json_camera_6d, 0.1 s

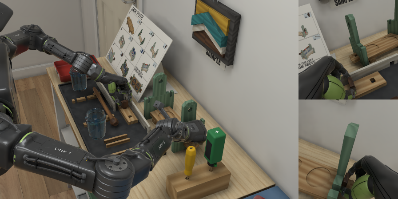R 145 135 1301, 0 50 87, 89 -39 23, 11, tips 16 29 124, 16 66 125, 6 45 63, -10 43 56, -22 42 51. L -100 6 1488, 29 91 30, -90 36 -24, 12, tips 16 -28 124, 15 -65 125, 6 -44 63, -10 -42 56, -22 -42 51. Base. Camera 916, 2 -82 -57
{"right": {"position": [0.145, 0.135, 1.301], "rotation": [-0.450, -0.773, 0.447, 0.893, -0.390, 0.225], "gripper": 0.011, "thumb": [0.016, 0.029, 0.124], "index": [0.016, 0.066, 0.125], "middle": [0.006, 0.045, 0.063], "ring": [-0.010, 0.043, 0.056], "little": [-0.022, 0.042, 0.051]}, "left": {"position": [-0.100, 0.006, 1.488], "rotation": [0.327, 0.207, -0.922, -0.901, 0.363, -0.238], "gripper": 0.012, "thumb": [0.016, -0.028, 0.124], "index": [0.015, -0.065, 0.125], "middle": [0.006, -0.044, 0.063], "ring": [-0.010, -0.042, 0.056], "little": [-0.022, -0.042, 0.051]}, "base": [0.000, 0.000, 0.000]}

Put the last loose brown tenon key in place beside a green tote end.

{"right": {"position": [0.145, 0.139, 1.304], "rotation": [-0.451, -0.773, 0.445, 0.892, -0.392, 0.223], "gripper": 0.000, "thumb": [0.018, 0.058, 0.113], "index": [0.020, 0.037, 0.113], "middle": [0.006, 0.045, 0.063], "ring": [-0.010, 0.043, 0.056], "little": [-0.022, 0.042, 0.051]}, "left": {"position": [-0.100, 0.006, 1.488], "rotation": [0.327, 0.207, -0.922, -0.901, 0.364, -0.238], "gripper": 0.000, "thumb": [0.017, -0.047, 0.118], "index": [0.018, -0.047, 0.119], "middle": [0.006, -0.045, 0.063], "ring": [-0.010, -0.042, 0.056], "little": [-0.022, -0.042, 0.051]}, "base": [0.000, 0.000, 0.000]}
